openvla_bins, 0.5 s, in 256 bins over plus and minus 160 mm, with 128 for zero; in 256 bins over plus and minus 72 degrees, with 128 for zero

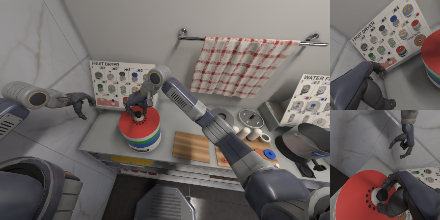R -133 15 562, 0 64 77, -100 -6 5, 39, tips 15 20 125, 24 74 125, 6 74 125, -10 40 66, -21 39 60. L -376 3 555, 0 64 77, -2 77 -64, 69, tips 15 -5 124, 24 -88 125, 6 -89 125, -10 -40 66, -21 -39 59. Base. Head 5 50. Camera 1501, 0 -64 -77

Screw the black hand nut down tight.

128 127 128 128 76 66 104 128 128 128 128 128 128 128 128 128 128 128 128 128 128 128 128 128 128 128 128 128 182 128 128 128 128 128 128 128 128 128 128 128 128 128 128 128 128 128 128 128 128
